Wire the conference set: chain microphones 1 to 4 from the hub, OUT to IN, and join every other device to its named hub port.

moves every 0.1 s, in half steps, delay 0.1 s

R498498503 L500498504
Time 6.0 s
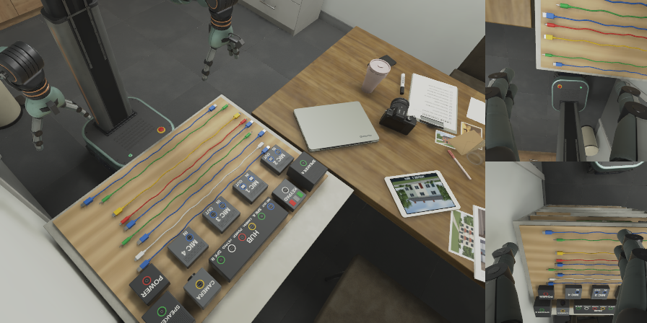C557 R387687387500600500561500579126t500425646i512574647m488574647e322656424 L495680456500600500439500421126t500575645i512426647m488426647e444644514

hold
hold
hold
R501496503
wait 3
R498498503
hold
hold
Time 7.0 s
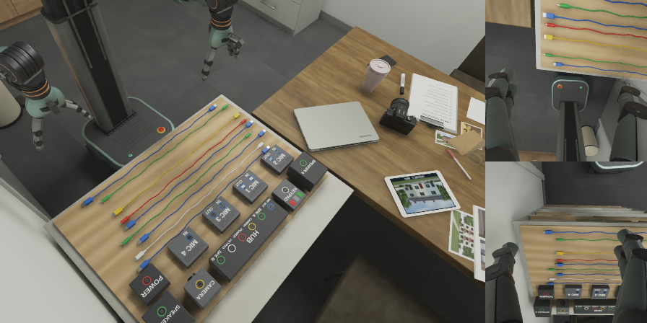C557 R387686387500600500561500579126t500425646i512574647m488574647e323656424 L495680456500600500439500421126t500575645i512426647m488426647e444644514

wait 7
R501496503498502499500t500501500i500499500m500499500
R504488505486510496500t500509500i500491500m500491500
R510478506472520492500t500512500i500488500m500488500
R524472508468538487500t500511499i500489499m500489499
R538472507471554482500t500508499i500490499m500490499
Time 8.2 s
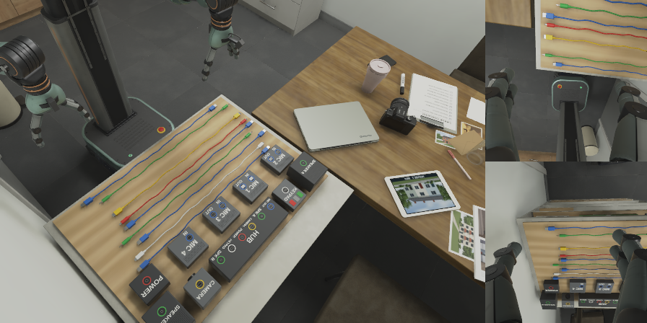C557 R389684387503599488569507572111t500435646i512563647m488563647e321657426 L495680456500600500439500421126t500575645i512426647m488426647e444644514

R551476506480564476500t500506500i500489500m500489500
R557480503486566473500t500506500i500488500m500488500
R564482502493568470500t500506500i500488499m500488499
R569484503497568470500t500507500i500488495m500488495 L499498502
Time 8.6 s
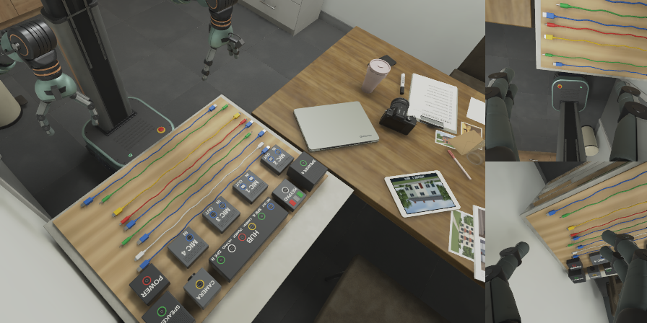C557 R398680387510596473591502540092t500442646i512552647m488552647e329663431 L495680456500600500439500421126t500575645i512426647m488426647e444644514

R576486503503568469500t500508500i500487489m500487489
R583486502506566471500t500509500i500487486m500487486
R599486500514566473500t500509496i500489489m500489489
R612486502518566478500t500509492i500490494m500490494
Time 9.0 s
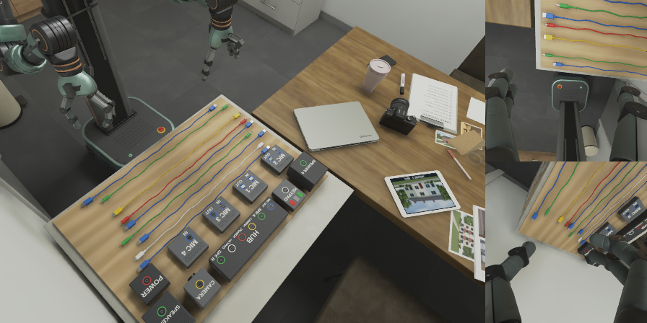C557 R416677387516594469597479487062t500453645i512532634m488532634e355668440 L495680456500600500439500421126t500575645i512426647m488426647e444644514

R620488500521560489500t500509489i500491498m500491498
R625488500523550500500t500512488i500489500m500489500
R607490498521536511500t500510491i500495500m500495500
R581492499520522517500t500508495i500495500m500495500
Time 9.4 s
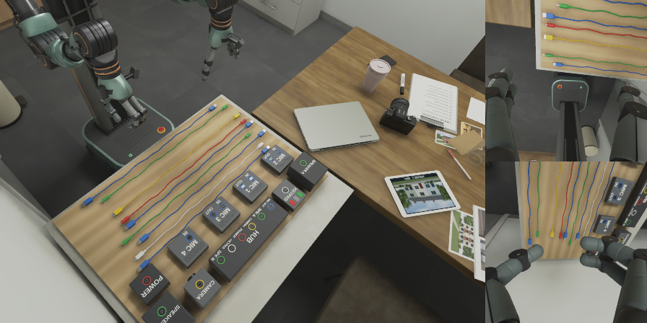C557 R438676387511597477584479451040t500465634i512522631m488522631e377660442 L495680456500600500439500421126t500575645i512426647m488426647e444644514

R564494500518512521500t500506499
R560492502513508517500t500505500
R559494504508504514500t500508500
R552496504502502508500
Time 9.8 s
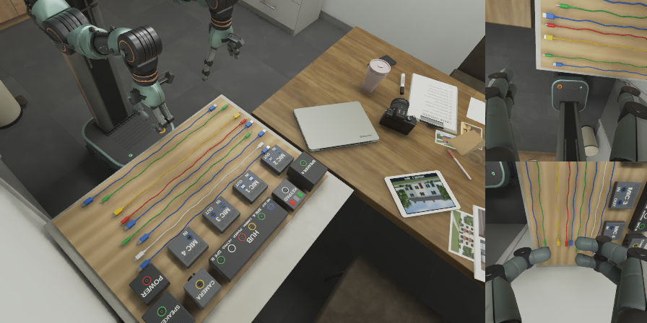C557 R453674387496599489579497439026t500474630i512518631m488518631e395642439 L495680456500600500439500421126t500575645i512426647m488426647e444644514

R540496504t500505500
R520498503t500502499i500497499m500497499
Rt500501500i500499500m500499500
Ri500501500m500501500
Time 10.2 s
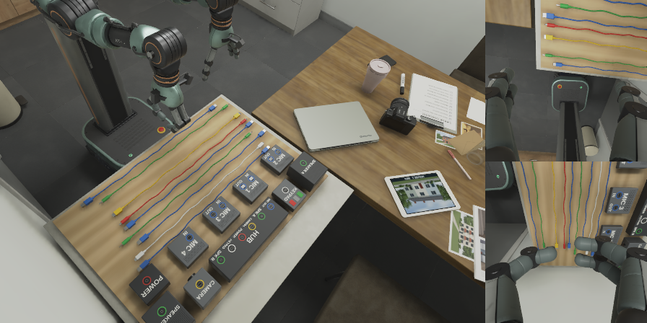C557 R462674387492599490579501438019t500481629i512517631m488517631e401630438 L495680456500600500439500421126t500575645i512426647m488426647e444644514

Ri500501500m500501500
hold
hold
R497496505
R494496506
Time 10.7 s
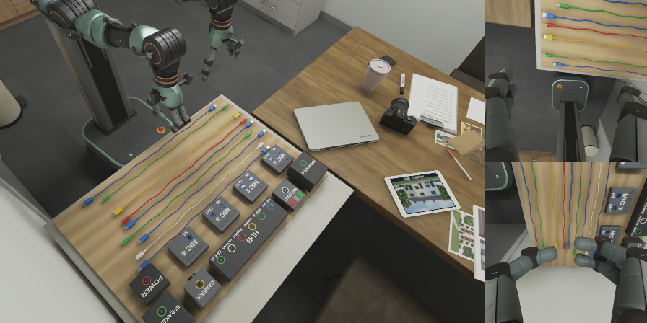C557 R461674387492599490579500439019t500481630i512517630m488517630e401631438 L495680456500600500439500421126t500575645i512426647m488426647e444644514

hold
hold
R498496503
hold
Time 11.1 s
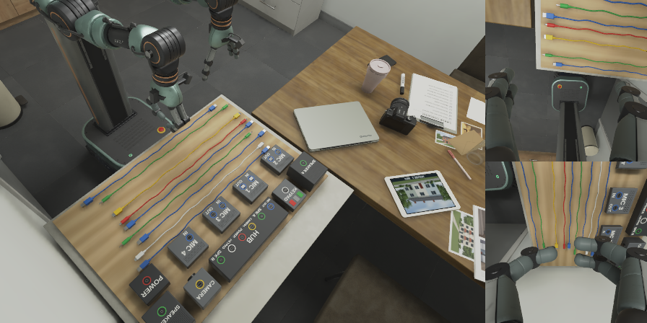C557 R461674387492599490579500439019t500481630i512517630m488517630e401631438 L495680456500600500439500421126t500575645i512426647m488426647e444644514

B504496499
B511488497
B521478495
R498504492500500500500 B529469492
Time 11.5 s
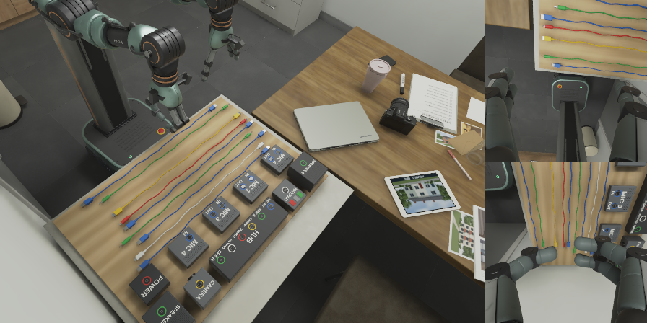C557 R461673382492599489579500438019t500481630i512517630m488517630e401631432 L495680451500600500438500421126t500575645i512426647m488426647e445644508

B537460490
R496504491 B542454489
B545451489
B544451488
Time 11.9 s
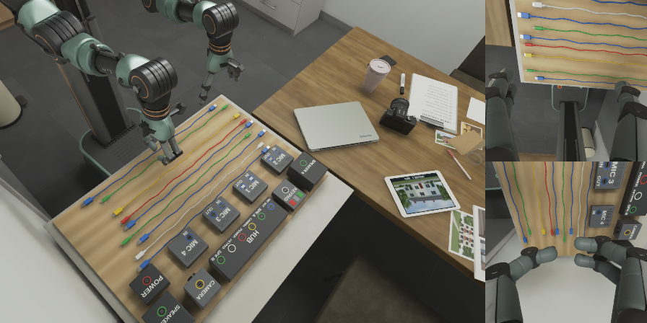C557 R459674357492599490577500436019t500481630i512517630m488517630e400631414 L495680425500600500436500423126t500575645i512426647m488426647e446644488

B542453488
B538458489
B533465491
B526472493
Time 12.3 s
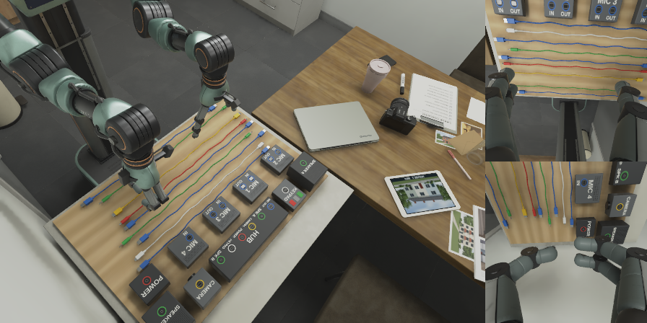C557 R454674328492599490575500434019t500481630i512517630m488517630e398632387 L492680395500600501434500425126t500575645i512426647m488426647e445644460

B517482496
B508491498
hold
hold
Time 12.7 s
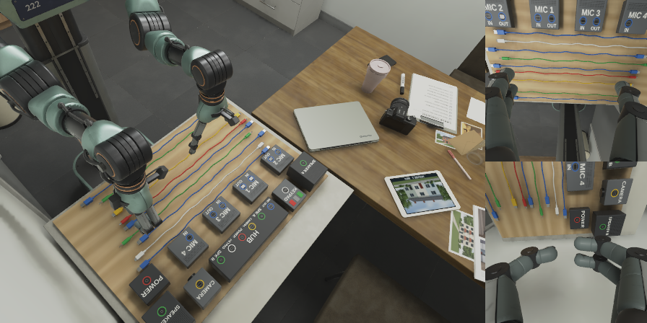C557 R453674319491599491574500433019t500481630i512517630m488517630e397632375 L492680385500600501433500426126t500575645i512426647m488426647e445644447

hold
hold
hold
hold
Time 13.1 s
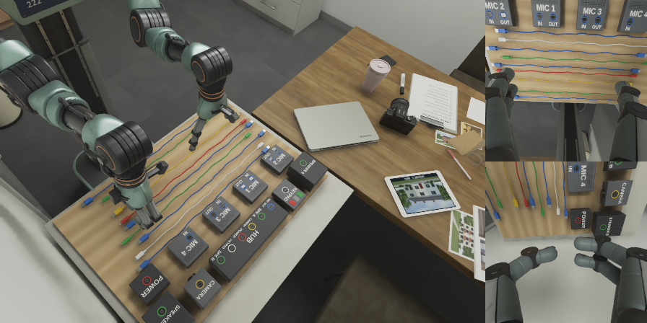C557 R453674320491599490574500433019t500481630i512517630m488517630e397631375 L492680386500600500433500426126t500575645i512426647m488426647e445644447

hold
hold
hold
hold
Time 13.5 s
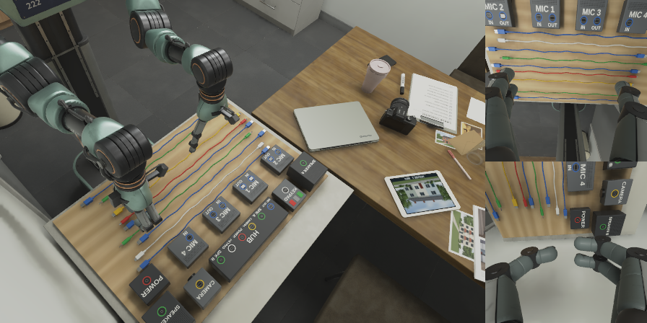C557 R453674319491599490574500433019t500481630i512517630m488517630e397631375 L492680386500600500433500426126t500575645i512426647m488426647e445644447

E507500
E528501
E556501
E576502
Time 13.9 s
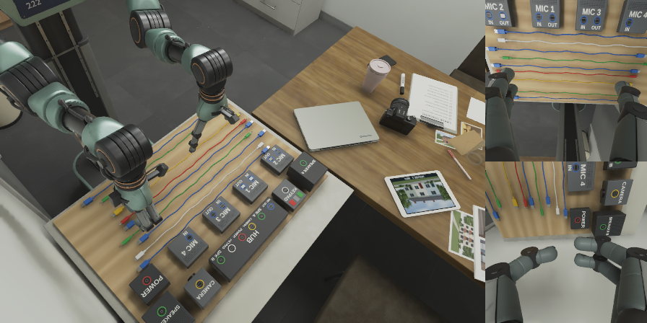C557 R453674319491599490574500433019t500481630i512517630m488517630e397631375 L492680386500600500433500426126t500575645i512426647m488426647e445644447

E574502
E551501
hold
hold
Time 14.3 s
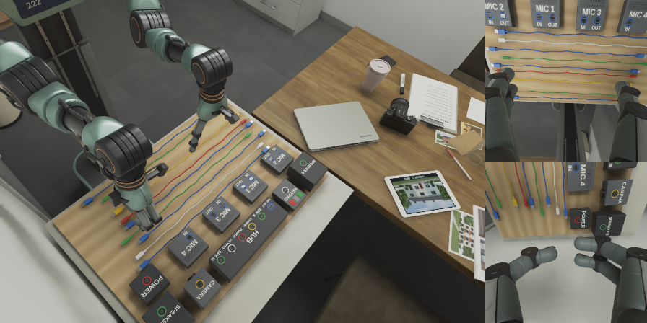C557 R453674319491599490574500433019t500481630i512517630m488517630e397631375 L492680386500600500433500426126t500575645i512426647m488426647e445644447

hold
hold
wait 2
L530502524503500497500t500495500i500505500m500505500
L558504542505504493500t500488500i500512500m500512500
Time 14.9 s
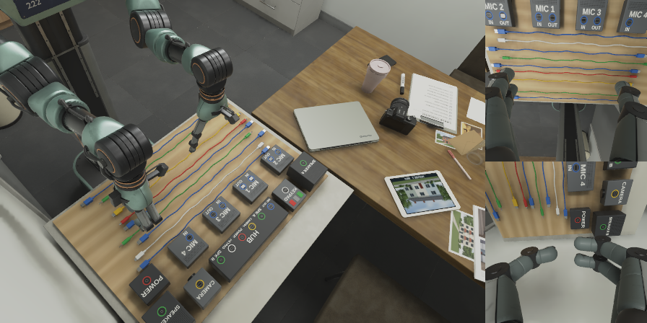C557 R453674319491599490574500433019t500481630i512517630m488517630e397631375 L492680386500600500433500426126t500575645i512426647m488426647e446644448

L552492536504528496500t500488500i500512500m500512500
L521476516501556499500t500490500i500511500m500511500
L500470503496570498500t500493500i500511500m500511500
L496472501492574497500t500495500i500511500m500511500
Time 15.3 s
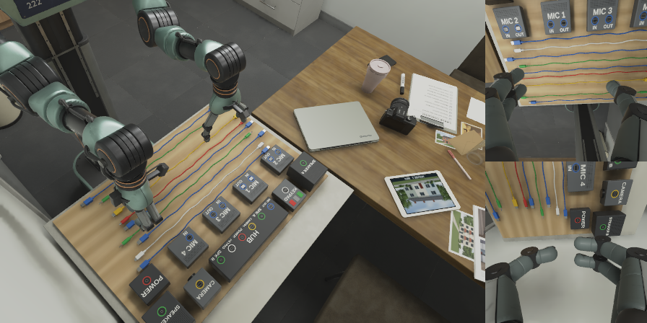C557 R453674320491599490574500433019t500481630i512517630m488517630e397631375 L500679391503600502420504440105t500562646i512439647m488439647e450644449

L499476501492574494500t500495500i500511500m500511500
L506480503495574494500t500494500i500511498m500511498
L521486511500574494500t500492499i500511493m500511493
L542490522506574495500t500491500i500512488m500512488
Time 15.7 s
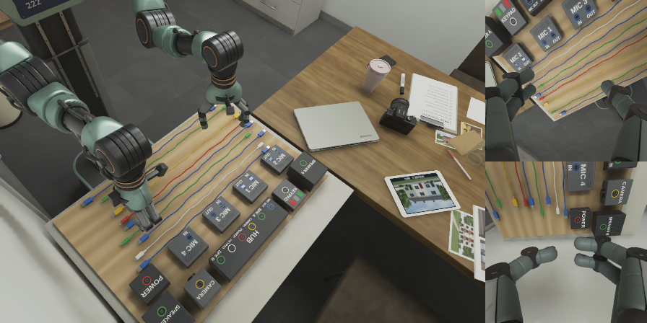C557 R453674319491599490574500433019t500481630i512517630m488517630e397631375 L500674391505600495401505487085t500555646i512453646m488453646e449646450

L555494531516572499500t500491498i500512486m500512486
L564496537523570501500t500491494i500511490m500511490
L575498543521566500500t500491491i500510495m500510495
L581500547517558498500t500490488i500510499m500510499
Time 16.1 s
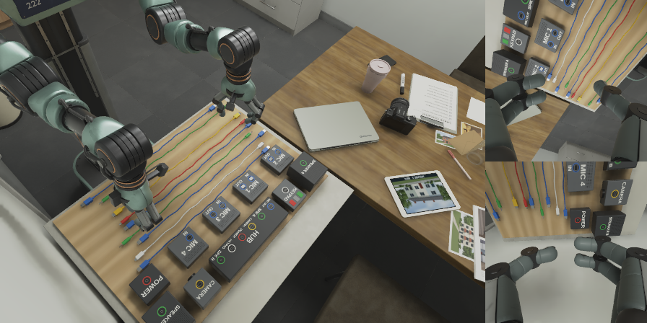C557 R453674319491599490574500433019t500481630i512517630m488517630e397631375 L513673397505600504410503544054t500542642i512471631m488471631e460639452

L574502546511542498500t500489489i500510500m500510500
L563502540507528499500t500491493i500505500m500505500
L536500524503514497500t500493497i500504500m500504500
L512498510t500495500
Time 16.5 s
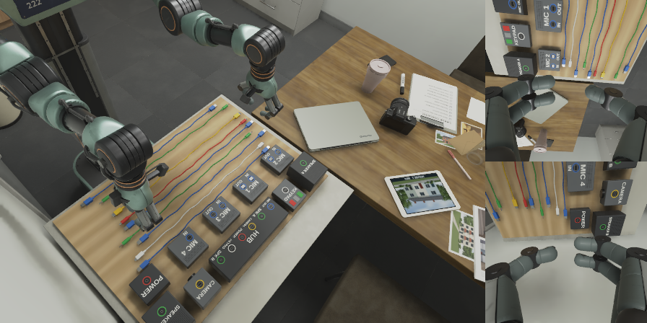C557 R453674319491599490574500433019t500481630i512517630m488517630e397632375 L528674406508599510425499566032t500529630i512480631m488480631e468634456

Lt500495500i500502500m500502500
L496498501500500500500t500493500
Lt500494500
Lt500499500
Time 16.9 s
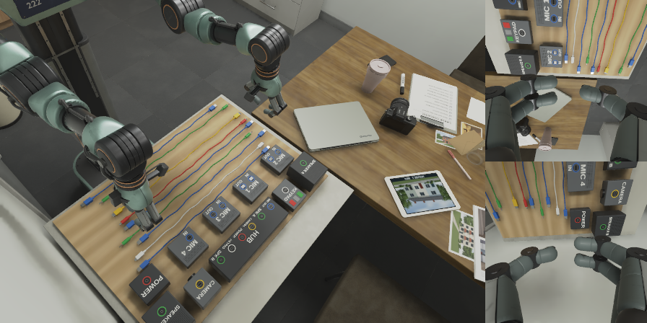C557 R453674319491599490574500433019t500481630i512517630m488517630e397632375 L528674406509599510426500567024t500524630i512482631m488482631e468634456

Lt500497498i500504499m500504499
Lt500498500i500501500m500501500
L496496504t500495498i500503498m500503498
L496494504t500499500i500498500m500498500
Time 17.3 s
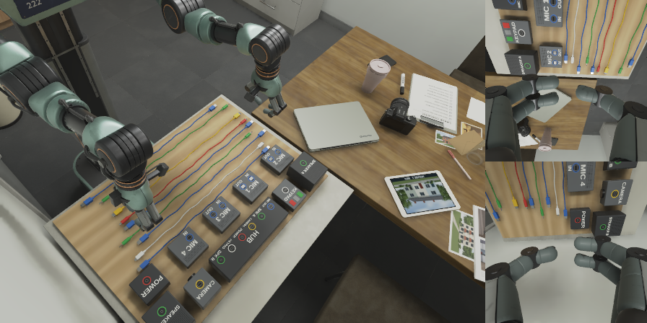C557 R453674319491599490574500433019t500481630i512517630m488517630e397632375 L528674406509599510426500567018t500520629i512484630m488484630e468634456

L496496504t500500501
Lt500501501i500498501m500498501
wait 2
R497500503 L496500501
R497506503e503500497 L496506501e503502497
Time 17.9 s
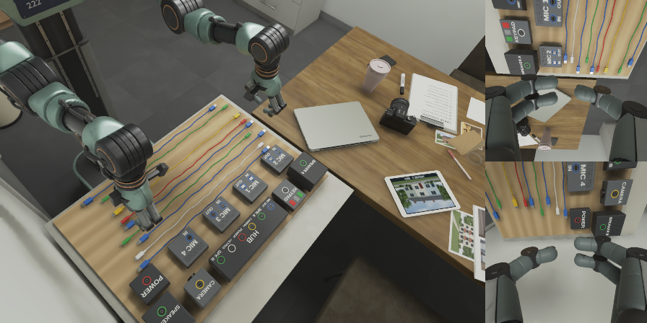C557 R453674319491599490574500433019t500481630i512517630m488517630e397631375 L528674406509599510426500567019t500518629i512483630m488483630e468635456

R497516503e503510497 L497514503e503512497
R497524503e503520497 L498524504e503522497
R497532503e503530497 L500534503e503530497
R497542503e501536499 L499542501e503536497
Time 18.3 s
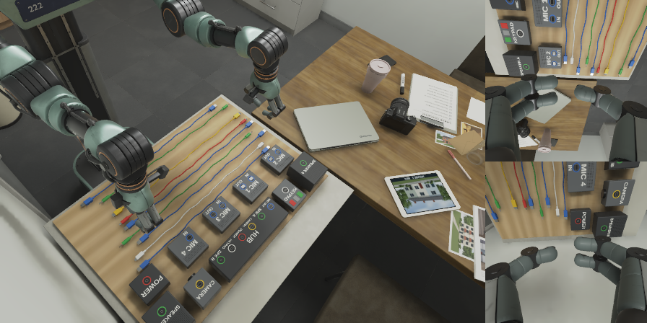C557 R453677319491599490574500433019t500481630i512517630m488517630e397635375 L528677406509599510426500567019t500518629i512483630m488483630e468638456

R497552503e500542497 L497552503e501542499
R497554503e500540497 L497554503e501542499
R496548501e500538497 L497548503e501540499
R496542501e502536496 L497540503e503536497
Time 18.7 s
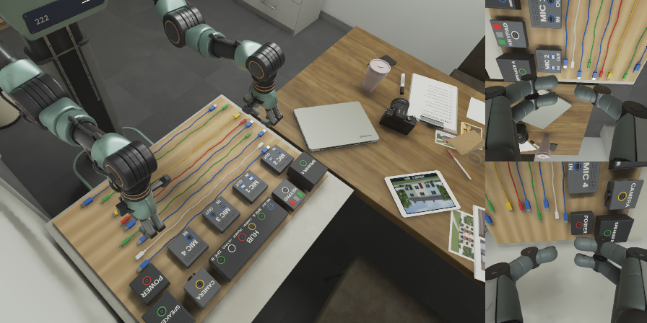C557 R453688320491599490574500433019t500481630i512517630m488517630e397644375 L528688406509599510426500567019t500518629i512483630m488483630e468648456

R499540501e503534497 L497540503e503536497
R499538501e503534497 L497540503e503536497
R497538503e503536497 L497540503e503536497
R497538503e501538499 L497540503e503536497
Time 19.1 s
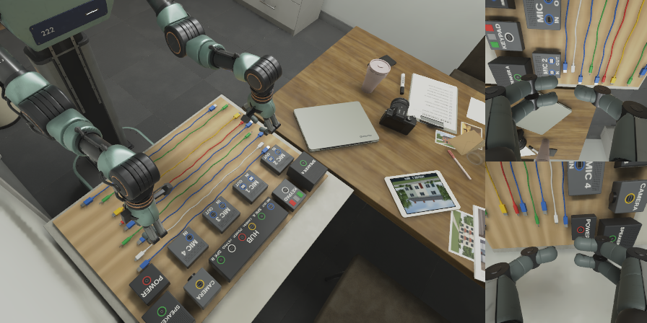C557 R453697319491599490574500433019t500481630i512517630m488517630e397653375 L528697406509599510426500567019t500518629i512483630m488483630e468656456

R497540503e503536497 L499540501e503536497
R497544503e503538497 L499544501e503538497
R497544503e503538497 L497542503e503540497
R499542501e503536497 L497542503e501538499
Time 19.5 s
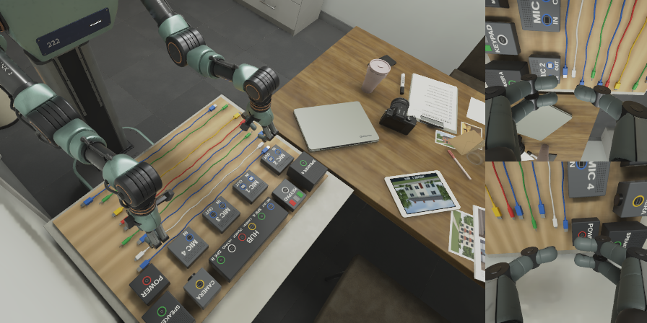C557 R453707319491599490574500433019t500481630i512517630m488517630e397665375 L528707406509599510426500567019t500518629i512483630m488483630e468668456

R497538503e503536497 L497540503e501538499
R497542503e501538499 L497542503e501538499
R497544503e501540499 L497544503e501538499
R497540503e503536497 L499540501e503536497
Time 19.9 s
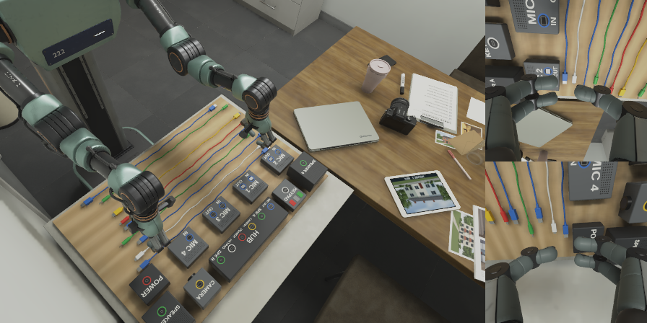C557 R453716319491599490574500433019t500481630i512517630m488517630e397674375 L528716406509599510426500567019t500518629i512483630m488483630e468677456

R497538503e503536497 L499538501e503536497
R497542503e503538497 L499542501e503538497
R499542501e503538497 L497542503e501540499
R499544501e503538497 L497542503e501540499
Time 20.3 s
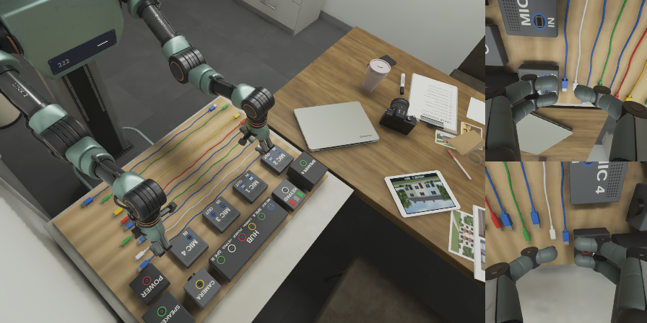C557 R453725319491599490574500433019t500481630i512517630m488517630e397682375 L528725406509599510426500567019t500518629i512483630m488483630e468686456

R499542501e501538499 L497542503e501540499
R497542503e501540499 L499542501e501538499
R497540503e501540499 L499540501e503538497
R497536503e503536497 L499536501e503536497
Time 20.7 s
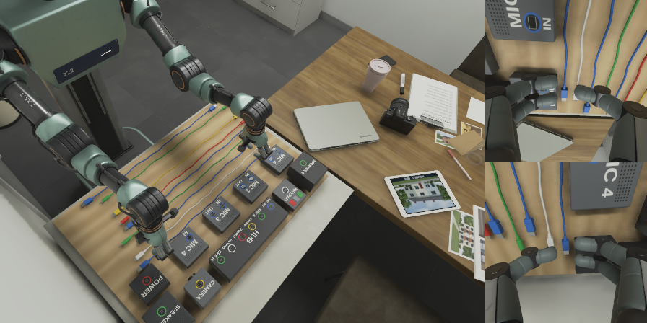C557 R453734319491599490574500433019t500481630i512517630m488517630e397692375 L528734406509599510426500567019t500518629i512483630m488483630e468695456

R497528503e503532497 L497530503e503534497
R499518501e503520497 L497518503e503522497
R499508501 L499506501
R497502503 L499500501
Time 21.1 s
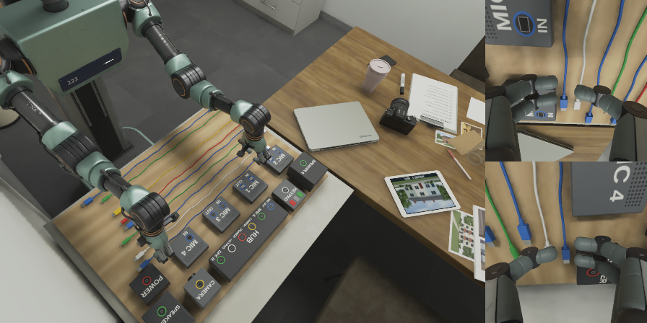C557 R453739319491599490574500433019t500481630i512517630m488517630e397697375 L528740406508599510426500567019t500518629i512483630m488483630e468700456

hold
hold
hold
R494516503510500491500t500504500i500496500m500496500 L500516500490504509500t500496500i500504500m500504500
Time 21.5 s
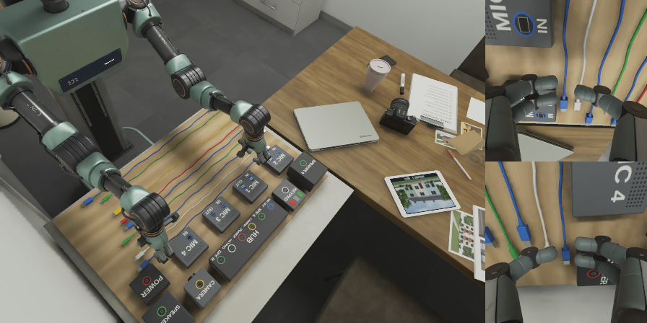C557 R453740319491599490574500433019t500481630i512517630m488517630e397697375 L528740406509599510426500567019t500518629i512483630m488483630e468700456

R493532501519498482500t500507497i500495498m500495498 L500534500481506518500t500493497i500505498m500505498
R493544501516498485500t500503500i500497500m500497500 L500546503484504515500t500497500i500503500m500503500
R497542503t500506497i500495498m500495498 L499546501t500494497i500505498m500505498
R497536503501500499500t500513492i500489494m500489494 L496538501t500488493i500511495m500511495
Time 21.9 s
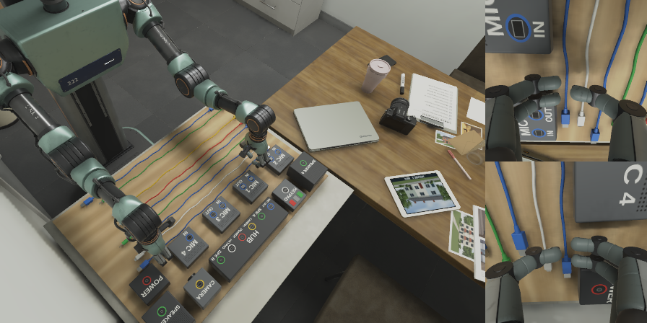C557 R452747320500600500575500434010t500486628i512513630m488513630e393700372 L528747406500600500428500569010t500514628i512486630m488486630e470702459

R496526501t500501500i500498500m500498500 L497526503t500499500i500502500m500502500
R499518501t500495504i500504503m500504503 L499518501t500506504i500496503m500496503
R499512501 L499510501
R499506501 L499506501i500496502m500496502
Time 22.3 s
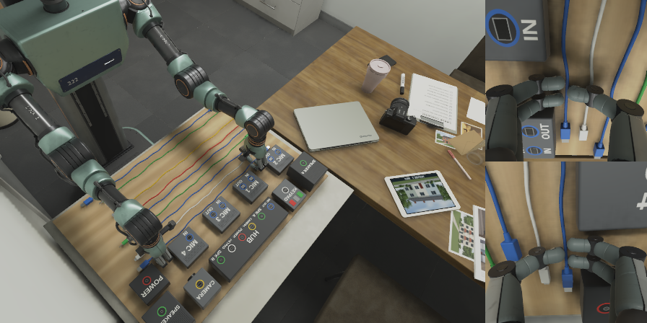C557 R452752320500600500575500433005t500488628i512511629m488511629e393701373 L528752406500600500428500569006t500512628i512489630m488489630e470704460

L497504503
R497502503t500499500 Li500499500m500499500
hold
Rt500498500 Li500499500
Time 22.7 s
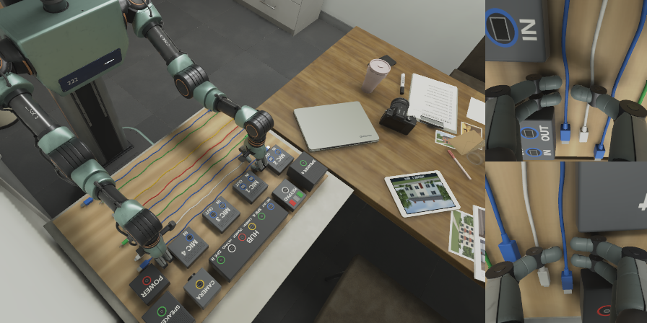C557 R452753320500600500575500433009t500486629i512513630m488513630e393701373 L528753406501600500428500569010t500514629i512487630m488487630e470704460

hold
Rt500499501i500501501 Li500499501m500499501
Rt500499501i500502501m500501501
Rt500501501i500500501m500499501 Lt500499501i500500501m500500501
Rt500505500i500496500m500496500 Lt500495501i500504501m500504501
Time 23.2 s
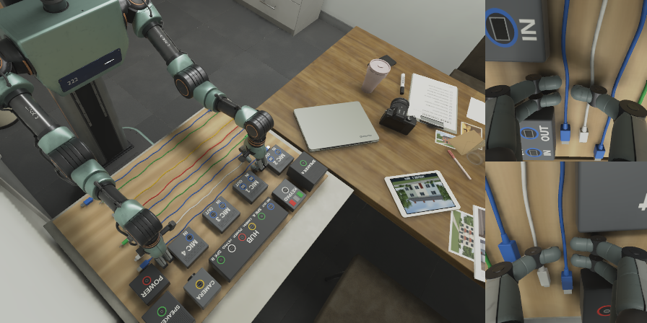C557 R452753320500600500575500433010t500485629i512513630m488513630e393701373 L528753406501600500428500569010t500514629i512487630m488487630e470704460

Rm500495500 Lm500505500
Rt500505500i500495500m500495500 Lt500496500i500505500m500505500
Rt500504500i500495500m500495500 Lt500496500i500505500m500505500
Ri500495500m500495500 Lt500496500i500505500m500505500
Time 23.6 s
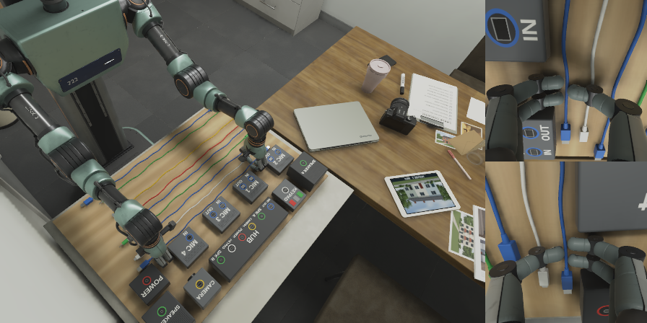C557 R452753320500600500575500433002t500490629i512509630m488509630e393701373 L528753406501600500428501569002t500510630i512490631m488491631e470704460

Rt500504500i500495500m500495500 Lt500496500i500505500m500505500
Rt500504500i500495500m500495500 Lt500496500i500506500m500506500
Rt500500499i500494500m500494500 Lt500500499i500506499m500506499
Rt500501499i500498499m500498499 Lt500499499i500502499m500502499
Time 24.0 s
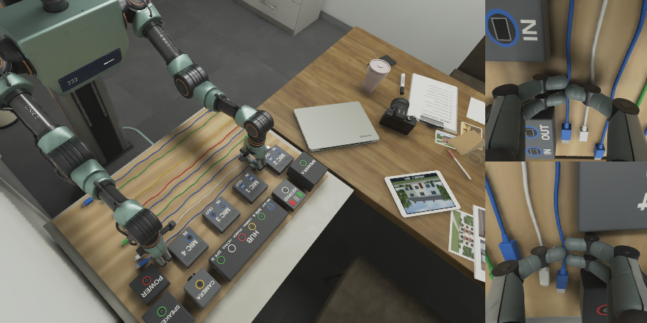C557 R452752320500600499575500433000t500491631i512506632m488506632e393701373 L528752406501600500428501569000t500508631i512494632m488494632e470704460

R497504503t500504497i500497497m500497497 Lt500496497i500503497m500504497
Rt500507496i500496497m500496497 Lt500493496i500505497m500505497
Rt500508496i500494497m500494497 Lt500492495i500506496m500506496
hold
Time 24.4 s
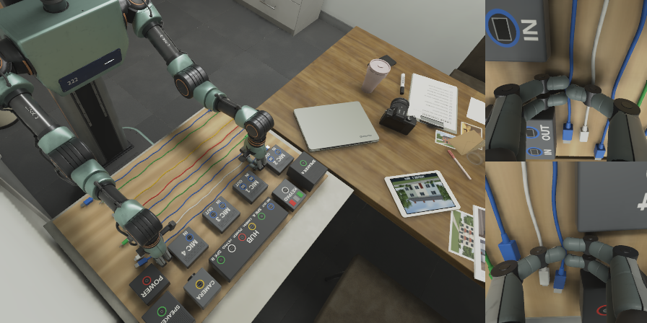C557 R452753320500600500575500433000t500491630i512505631m488505631e393701373 L528753406501600500428501569000t500508630i512495631m488495631e470704460

Ri500495497m500495497 Li500505497
Lt500493496
hold
hold
